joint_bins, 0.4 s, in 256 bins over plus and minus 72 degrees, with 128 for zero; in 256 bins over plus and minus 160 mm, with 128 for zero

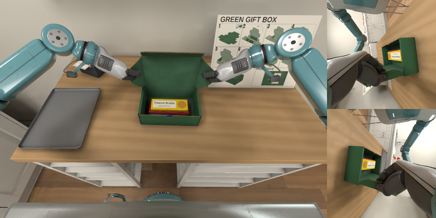R joints 49 43 -32 99 98 -73 -105, 521 -162 167, 61 39 -69, -54 84 -1, 0, tips 16 38 123, 23 50 124, 4 53 124. L joints 64 44 -54 95 106 -61 -106, 529 108 167, 58 -42 -70, 59 81 0, 0, tips 16 -40 123, 21 -51 124, 4 -54 123. Torso joints 345. Base. Head 0 54. Camera 128 0 511, 58 0 -81, 0 -100 0

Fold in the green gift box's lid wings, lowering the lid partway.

127 128 122 145 107 139 163 0 129 135 123 128 123 124 128 126 126 131 129 119 144 104 142 167 0 128 128 128 128 128 128 128 128 129 128 128 128 128 128 128
